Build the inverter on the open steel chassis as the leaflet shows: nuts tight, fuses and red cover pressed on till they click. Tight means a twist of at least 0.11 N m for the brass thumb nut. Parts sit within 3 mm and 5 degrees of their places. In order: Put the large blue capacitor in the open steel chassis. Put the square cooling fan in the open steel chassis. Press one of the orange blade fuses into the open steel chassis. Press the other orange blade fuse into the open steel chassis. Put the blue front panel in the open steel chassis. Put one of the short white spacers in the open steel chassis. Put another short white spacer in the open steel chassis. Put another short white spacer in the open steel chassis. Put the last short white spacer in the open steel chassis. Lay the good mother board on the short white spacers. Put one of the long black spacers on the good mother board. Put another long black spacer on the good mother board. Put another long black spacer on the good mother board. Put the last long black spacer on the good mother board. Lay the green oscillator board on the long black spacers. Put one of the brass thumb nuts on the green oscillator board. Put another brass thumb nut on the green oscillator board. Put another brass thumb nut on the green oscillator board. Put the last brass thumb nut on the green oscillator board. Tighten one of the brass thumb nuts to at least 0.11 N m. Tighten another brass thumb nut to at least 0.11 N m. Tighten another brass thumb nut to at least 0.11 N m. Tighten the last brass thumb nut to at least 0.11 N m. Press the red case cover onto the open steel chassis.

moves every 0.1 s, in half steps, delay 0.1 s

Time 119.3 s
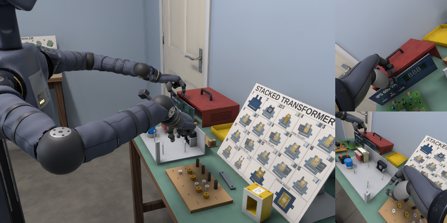C521 R507609478486593535572486568004t515533625i515561625m506544574r490541566l479539559e446569385 L513612603541590513414543474014t515467624i524439626m506439625r490460566l479461560e398574627

R551490391506470499500 L505500505500486498500
R550492395507470498500 L501500502
R541494413507474498500
R529494441504482499500
R516496467500490500500
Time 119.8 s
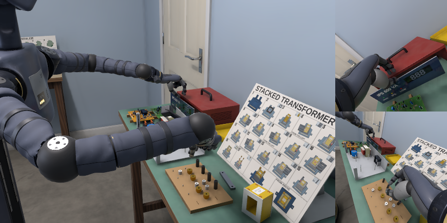C521 R520607451478591536552479583004t515533625i515561625m506544574r490541566l479539559e446573385 L514611604541590517417544467014t515467624i524439626m506439625r490460566l479461560e401576625

R505498487
hold
hold
R500500500500500500500
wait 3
L500512500
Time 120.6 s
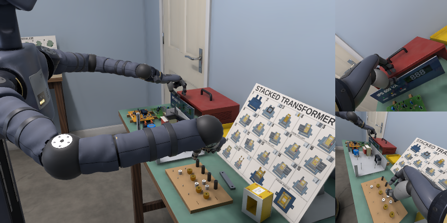C521 R521606448477591536550479584004t515533625i515561625m506544574r490541566l479539559e447573387 L514612604541590516417544467014t515467624i524439626m506439625r490460566l479461560e401576625

L500526500
L500530500
L500524500
L500520500
L500516500
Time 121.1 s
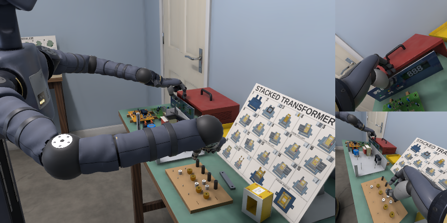C521 R521606448477591536550479584004t515533625i515561625m506544574r490541566l479539559e447573387 L514617604541590516417544467014t515467624i524439626m506439625r490460566l479461560e401578625

L500508500
hold
L500500500
hold
L500500500500500502500t500495500i500506500m500504500
L498500500499500506500m500505500
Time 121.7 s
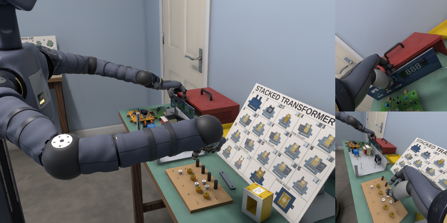C521 R521606448477591536550479584004t515533625i515561625m506544574r490541566l479539559e447573387 L514619604541590516416544467014t515467625i524439626m506439625r490460566l479461560e401579624

L498498500496500507500t500495500i499507499m500505500
L496498499496500509500t500495500i499507499m500505500
L494498499495500513500t500495500m500505500
L494500499494500515500t500498500i500501500m500501500
L497500497494500515500t500491496i499504498m500503498r500500499l500500499
